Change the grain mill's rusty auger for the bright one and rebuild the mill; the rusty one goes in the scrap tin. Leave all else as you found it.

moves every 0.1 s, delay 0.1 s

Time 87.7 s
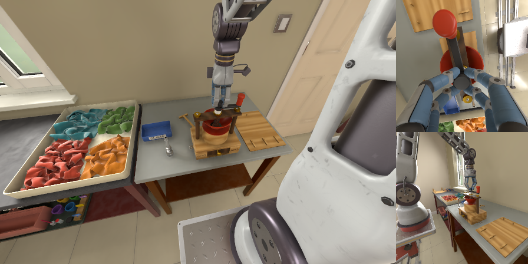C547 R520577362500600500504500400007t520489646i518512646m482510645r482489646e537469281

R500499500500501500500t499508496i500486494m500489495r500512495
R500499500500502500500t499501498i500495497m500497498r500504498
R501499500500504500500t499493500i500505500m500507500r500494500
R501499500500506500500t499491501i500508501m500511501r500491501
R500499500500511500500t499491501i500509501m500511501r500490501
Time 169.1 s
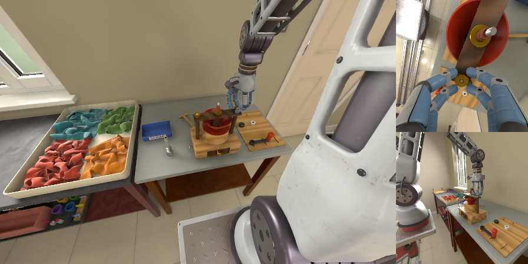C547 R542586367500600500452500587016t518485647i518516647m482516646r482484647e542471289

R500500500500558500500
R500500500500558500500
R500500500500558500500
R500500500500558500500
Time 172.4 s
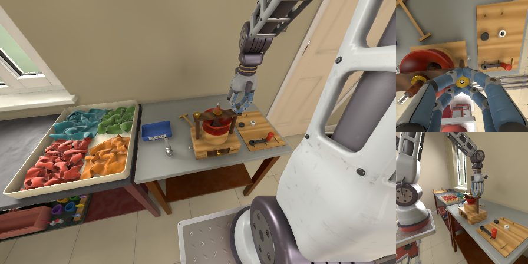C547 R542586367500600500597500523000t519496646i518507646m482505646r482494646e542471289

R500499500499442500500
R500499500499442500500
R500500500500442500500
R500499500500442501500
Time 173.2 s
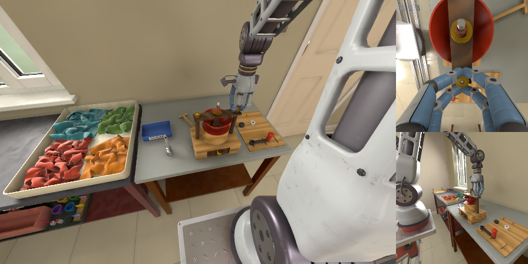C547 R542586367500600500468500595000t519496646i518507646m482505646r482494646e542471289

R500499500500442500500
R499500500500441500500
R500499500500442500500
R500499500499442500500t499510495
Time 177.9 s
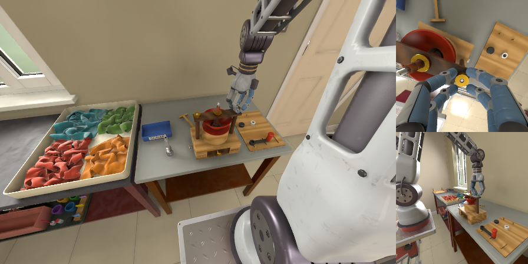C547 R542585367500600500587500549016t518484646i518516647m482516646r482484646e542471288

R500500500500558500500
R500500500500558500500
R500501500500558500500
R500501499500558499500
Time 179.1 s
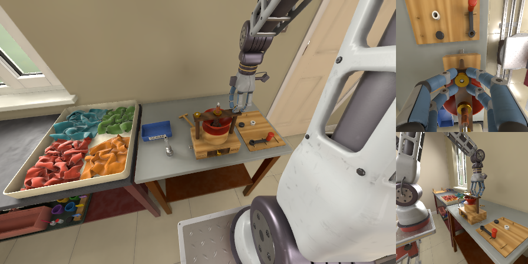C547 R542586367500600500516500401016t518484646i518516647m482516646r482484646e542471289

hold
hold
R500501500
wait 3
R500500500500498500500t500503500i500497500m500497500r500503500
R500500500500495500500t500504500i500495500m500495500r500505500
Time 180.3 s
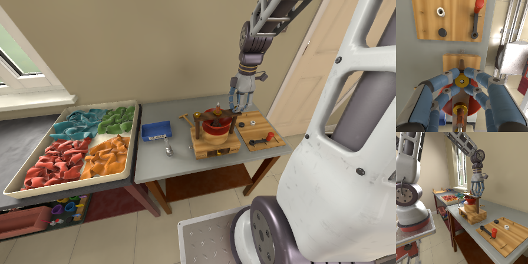C547 R542586367500600500532500405007t518489646i518511647m482511647r482489646e542471289

R500500500500444500500t500504500m500495500r500505500
R500500500500442500500t500504500r500502500
R500500500500442500500t500502499i500493498m500495498r500505498
R500500500500442500500t500506497i500486494m500489494r500513494
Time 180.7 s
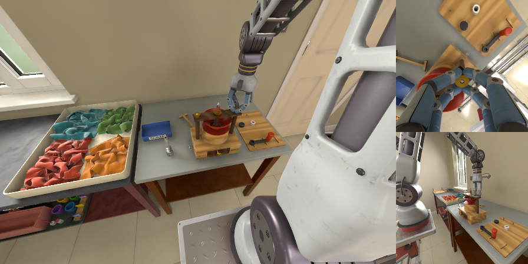C547 R542586367500600500592500462000t519494647i518510647m482506647r482492647e542471289

R500500500500442500500t500510494i500479490m500482490r500520490
R500500500500442501500t500511494i500480490m500482490r500520489
R500499500500442501500t500511494i500480490m500481490r500520489
R500499500500442500500i500481490
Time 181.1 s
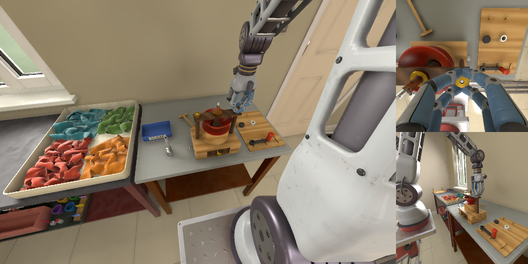C547 R542586367500600500590500543000t519495645i518506646m482505646r482494646e542471289

R500499500500442500500
R500499500500442500500
R500499500500442500500
R500499500500442500500m500482490
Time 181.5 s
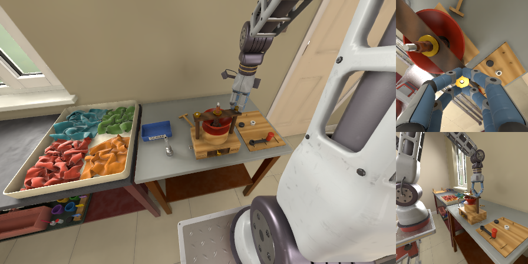C547 R542586367500600500539500592000t519495645i518506646m482505646r482494646e542471289

R500499500499442500500
R500499500499442500500
R500499500500442500500
R500499500500442500500
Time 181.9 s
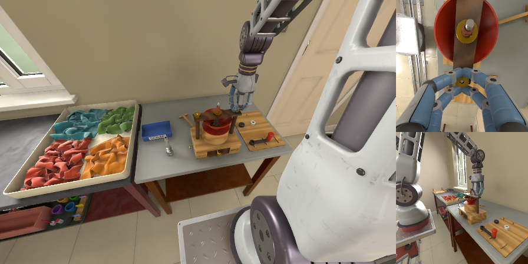C547 R542586367500600500458500591000t519495645i518506646m482505646r482494646e542471289

R500500500500442500500r500517491
R500500500500442500500m500485492
R500500500500442500500
R500500500500442500500
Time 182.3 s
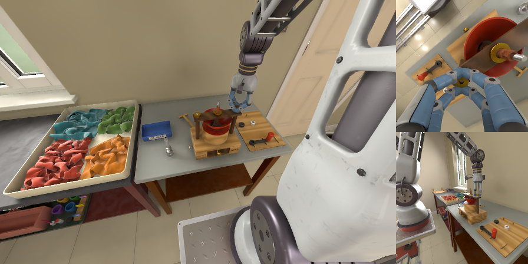C547 R542586367500600500405500530000t520497644i518503645m482502644r482496645e542471289

R500500500499442500500
R500500500499442500500
R500500500500443500500
R500500500500447500500
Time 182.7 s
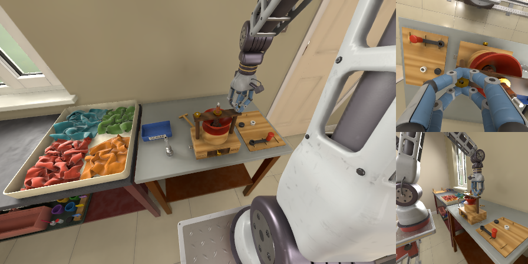C547 R542586367500600500419500441000t520497644i518503644m482502644r482496645e542471289

R500499500500466500500
hold
R500500500500498500500
hold
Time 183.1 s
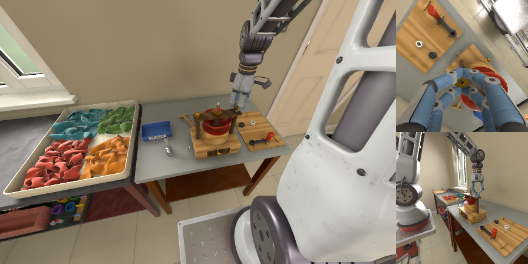C547 R542586367500600500449500414000t520497644i518503644m482502644r482497645e542471289

R500499500
R500494500
R500489500
R501486500500502500500
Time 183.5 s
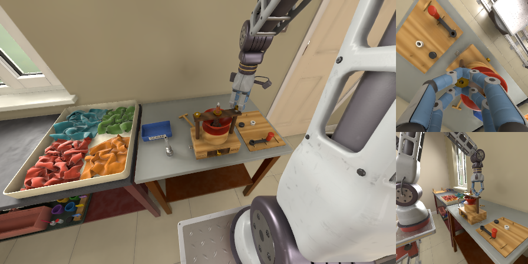C547 R542584367500600500449500414000t520497644i518503644m482502644r482496645e542471288

R502486501500505500500
R507492503500513500500
R512498506500522500500
R520505508500532500500
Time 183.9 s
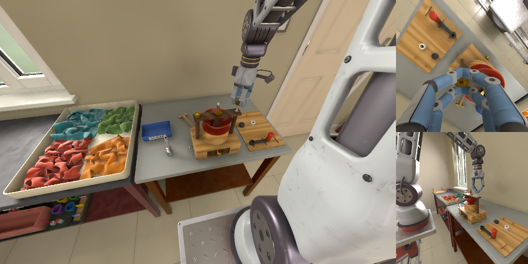C547 R544580368500600500438500421000t520497644i518503644m482502644r482496645e543471287

R525509510500539500500
R530512512500544500500
R531514513500547500500
R528519511500548499500
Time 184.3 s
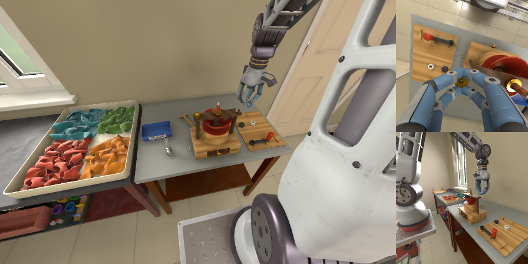C547 R555584372499600500405499468000t520497644i518503644m482502644r482496645e547473294

R523523509500548499500
R518526507501548499500
R514528506501548500500
R511530504500548500500
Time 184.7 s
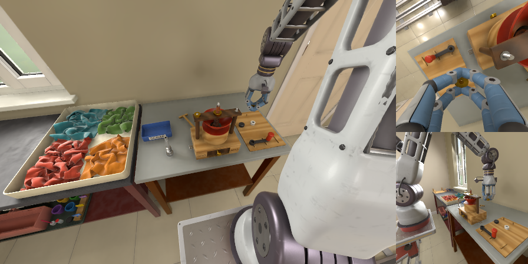C547 R564594376500600500407500536000t520497644i518503644m482502644r482496645e551477302

R509532504500548500500
R508533503500548499500
R506534502500548499500
R505535501501548500500
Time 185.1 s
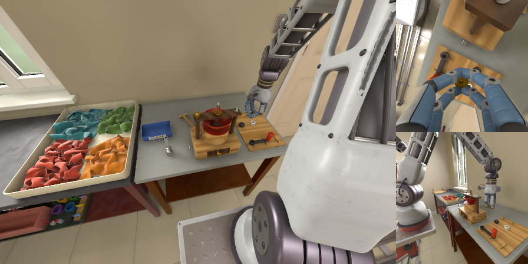C547 R568607378500600500451500587000t520497644i518503644m482502644r482496645e554482311

R504535501501548500500
R503536501500548500500
R502536501500547500500
R501533500500544500500
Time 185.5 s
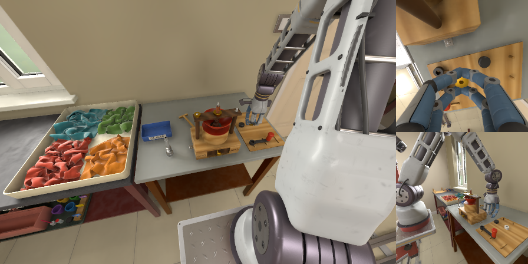C547 R569621378500600500510500600000t520497644i518503644m482502644r482496645e556487318

R501529500500539499500
R501524500500530499500
R500519500501520500500
R500514500501511500500
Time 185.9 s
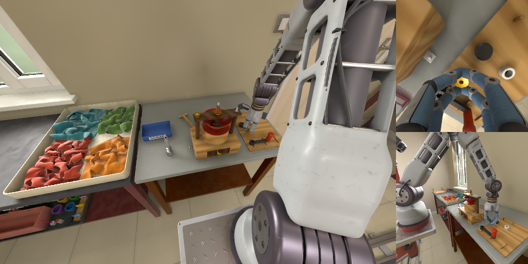C547 R570633378500600499561500579000t520497644i518503644m482502644r482496645e558494326

R500511500
R500507500
hold
hold
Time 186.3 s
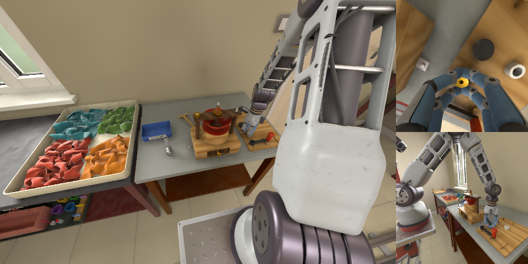C547 R570638378500600500568500573000t520497644i518503644m482502644r482496645e558497329

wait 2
R500500500i500485492r500516491
Rt499503498i500491495m500492495r500510494
Rt499494501i500504500m500505500r500497499
Rt499487502i500513502m500514502r500488501
Rt499486503i500516503m500516503r500486502
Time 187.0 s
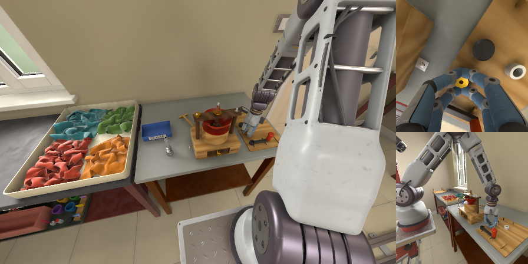C547 R570638378500600500568500573000t520494644i518504644m482504644r482495645e558497329

Rt499488502i500514502m500515502r500487502
Rt499496501i500506501m500506501r500494501
Ri500501500m500501500r500499500
Rt500498500i500501500m500501500r500498500
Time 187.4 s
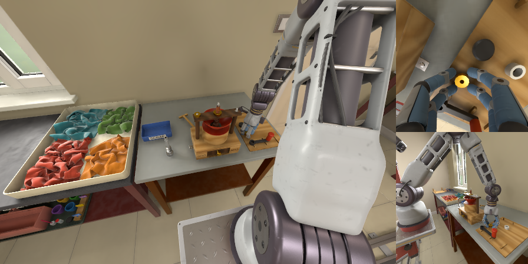C547 R570638378500600500568500573021t518481647i518518647m482519647r482482647e558497329

R500497500t500494500i500505500m500504500r500495500
R500492500t500493500
R500485500t500497500
R500479500
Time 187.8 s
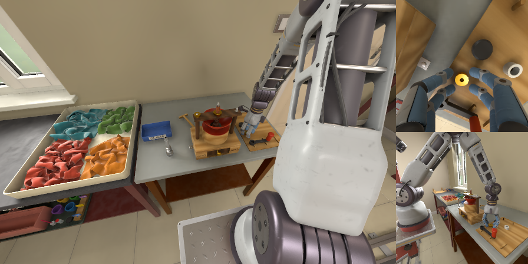C547 R570635378500600500568500573031t518476647i518523647m482522647r482477647e558495327

R500473500500503500500t500501500m500501500
R499468500500508500500
R498461500500513500500
R496455500500517500500
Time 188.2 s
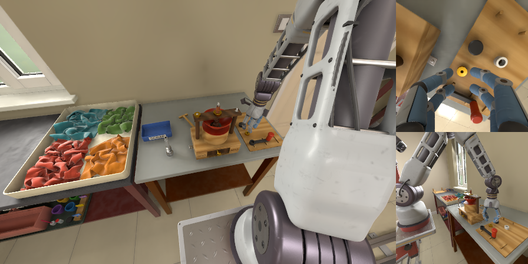C547 R569624378500600500573500568031t518476647i518523647m482523647r482477647e557490321

R494450499500520500500
R491448498499522500500
R487447496499523500500
R482449495500524500500
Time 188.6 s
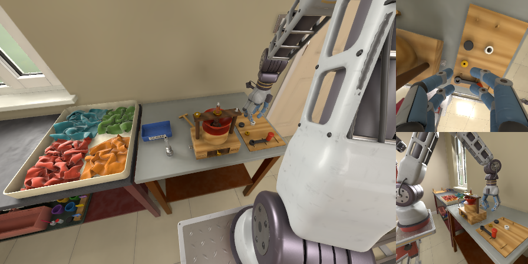C547 R566603377500600500590500544031t518477647i518523647m482523647r482477647e553481309

R477451494500525500500
R472454493500526500500
R467459491500526500500
R461464489500525500500
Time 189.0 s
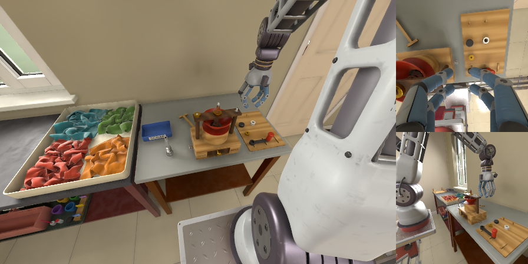C547 R556583374501600501600499509031t518477647i518523647m482523647r482477647e547473295

R456471487499524501500
R453476486499524501500
R451483486500523500500
R449487485500523500500
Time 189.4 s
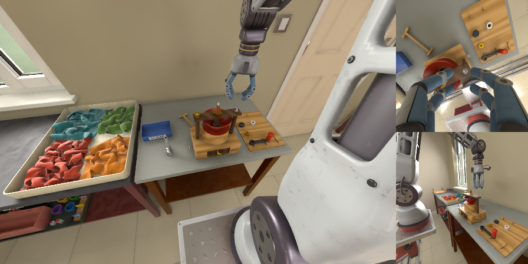C547 R537571369500600500597500474031t518477647i518523647m482523647r482477647e541470284

R448492484500523500500
R447496485500523501500
R448502485500524501500
R452508486500526501500
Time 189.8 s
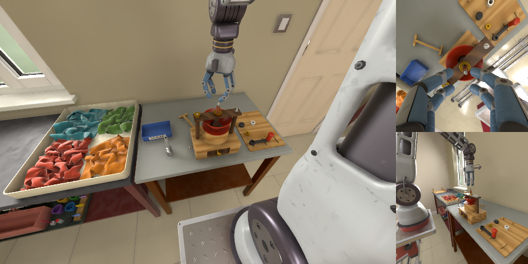C547 R513568362501600500580500440031t518477647i518523647m482523647r482477647e536469279

R462515489500524501500
R472520492500521501500
R483520495500516500500
R491516497500511500500
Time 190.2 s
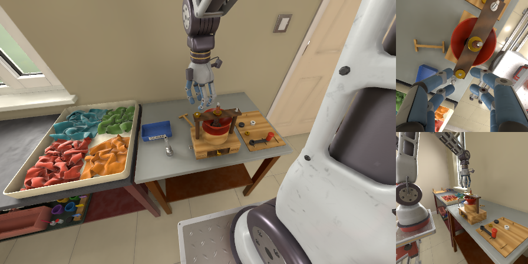C547 R500576358501600500559500419031t518477647i518523647m482523647r482477647e531469281

R496510499500506501500
R499506499
R500503500
hold
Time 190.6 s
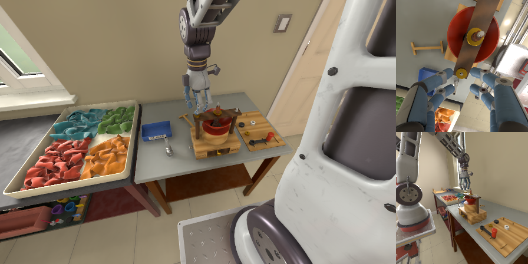C547 R499579358500600500554500416031t518477647i518523647m482523647r482477647e531470282

hold
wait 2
R500503500500501500500t500504500i500496500m500496500r500504500
R500508500t500506500i500495500m500495500r500505500
R499515500t500506500i500495500m500495500r500505500
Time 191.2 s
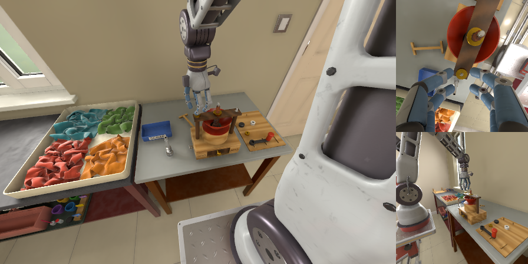C547 R499580358500600500554500416025t518480647i518521647m482520647r482480647e530470283

R499519501t500506500i500495500m500495500r500506500
R500516500t500506500i500495500m500495500r500505500
R500511500t500506500i500495500m500495500r500506500
R500505500t500506500i500494500m500495500r500506500
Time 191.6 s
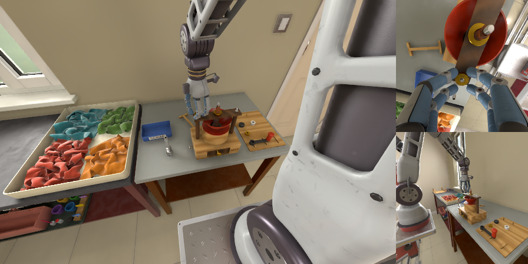C547 R499586358500600500554500416012t518487647i518515647m482515647r482486647e529471286

Rt500506500i500494500m500495500r500506500
Rt500503500i500494500m500495500r500506500
Rt500500499i500494500m500494500r500506500
Ri500499500m500494500r500503500
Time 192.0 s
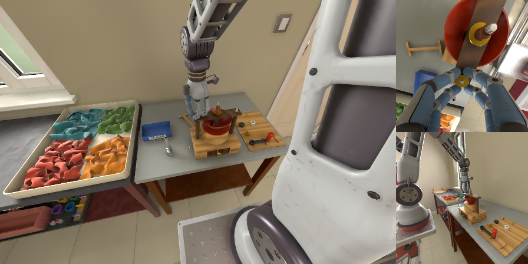C547 R499587358500600500554500416004t518491648i518510647m482510647r482491647e529471287

Rt500508497i500493496m500493497r500507496
R500500500500498500500t500513495i500487493m500489494r500513493
R500500500500487500500t500513495i500486493m500489493r500514493
R500500500500473500500i500486494m500488494
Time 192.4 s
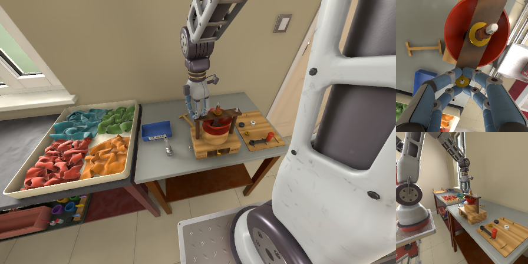C547 R499587358500600500556500417000t519495646i518508646m482506646r482494646e529471287

R500499500500458500500r500513494
R500499500500448500500
R500499500500443500500
R500500500500442500500
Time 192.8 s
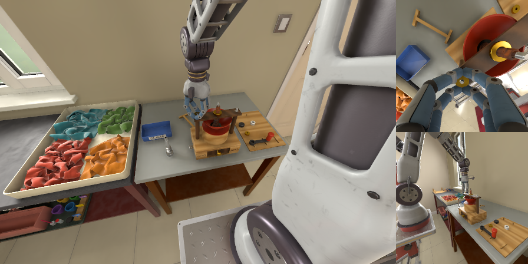C547 R499587358500600500594500466000t519496645i518508646m482506645r482494646e529471287

R500499500500442500500t499509496i500484493m500487494r500515493
R500499500500442500500t499510495i500483491m500486492r500517491
R500499500500442500500t499511494i500481490m500484491r500518490
R500500500500442500500
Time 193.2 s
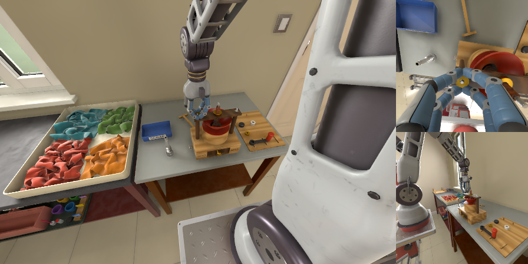C547 R499587358500600500588500547000t519496645i518508646m482505645r482494646e529471287

R500499500500442500500
R500499500499442500500
R500499500499442500500
R500499500500442500500
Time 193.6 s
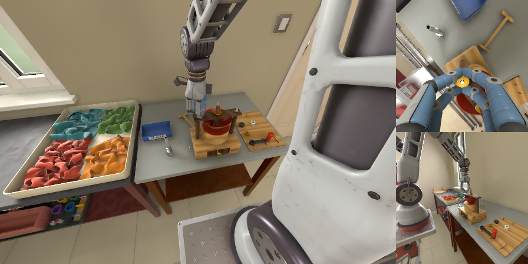C547 R499587358500600500525500597000t519496645i518507646m482505645r482494646e529471287

R500499500500442500500
R500499500500442500500
R499499500500442500500
R499499500500442500500
